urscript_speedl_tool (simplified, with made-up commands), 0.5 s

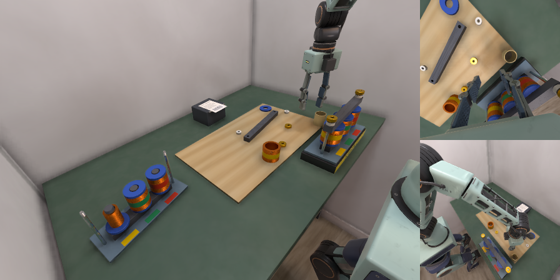R 345 345 685, -1 100 0, 98 1 19, 55. Base. Camera 1276, -5 57 82, 100 9 0

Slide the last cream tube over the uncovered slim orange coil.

speedl(in_tool([0.054, 0.139, 0.052, -0.01, 0.00, -0.02]), a=5)
rq_move(154)
set_base([0.000, 0.000, 0.000])
